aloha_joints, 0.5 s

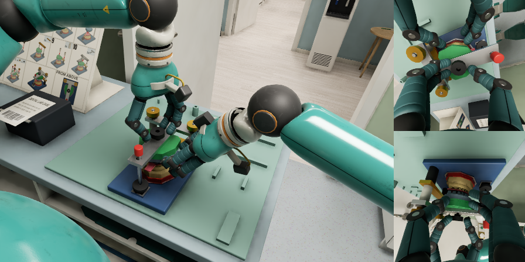R joints 100 79 -46 133 106 -59 -99, 400 -47 97, 13 66 -74, -99 5 -14, 35, tips 0 -26 146, 12 26 147, -12 25 147. L joints 135 47 -66 105 -67 100 -112, 406 6 134, 4 0 -100, -92 40 -4, 31, tips 0 25 145, 12 -23 146, -12 -24 146. Torso joints 371. Base. Camera 24 -224 467, 75 29 -60, 41 -91 8
[2.348, 0.816, -1.161, 1.827, -1.171, 1.749, -1.948, 0.25, 0.000, 0.025, 0.145, 0.012, -0.023, 0.146, -0.012, -0.024, 0.146, 1.745, 1.384, -0.809, 2.330, 1.851, -1.023, -1.733, 0.28, 0.000, -0.026, 0.146, 0.012, 0.026, 0.147, -0.012, 0.025, 0.147, 0.371, 0.000, 0.000, 0.000]

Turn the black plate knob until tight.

[2.464, 0.825, -1.324, 1.795, -1.088, 1.667, -0.924, 0.25, 0.000, 0.025, 0.145, 0.012, -0.024, 0.146, -0.012, -0.024, 0.146, 1.742, 1.382, -0.811, 2.330, 1.848, -1.020, -1.734, 0.27, 0.000, -0.026, 0.146, 0.012, 0.026, 0.147, -0.012, 0.026, 0.147, 0.372, 0.000, 0.000, 0.000]
